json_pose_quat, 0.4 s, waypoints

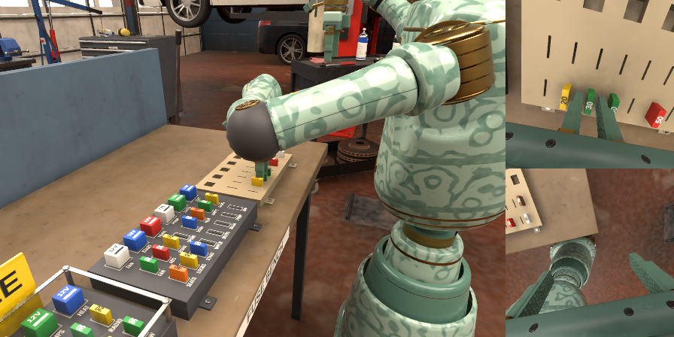R 331 -242 300, 0 0 -100, 0 -100 0, 110. L 430 111 41, 0 1 -100, 0 -100 -1, 20. Base. Camera 172 838 427, 33 -84 -43, -93 -36 -1
{"right": {"position": [0.331, -0.242, 0.300], "rotation": [0.000, -1.000, 0.000, 0.001], "gripper": 0.110}, "left": {"position": [0.430, 0.111, 0.041], "rotation": [0.003, -1.000, 0.000, 0.001], "gripper": 0.020}, "base": [0.000, 0.000, 0.000]}

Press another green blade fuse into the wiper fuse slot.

{"right": {"position": [0.331, -0.241, 0.300]}, "left": {"rotation": [0.000, -1.000, 0.000, 0.000], "gripper": 0.000}, "base": [0.000, 0.000, 0.001]}
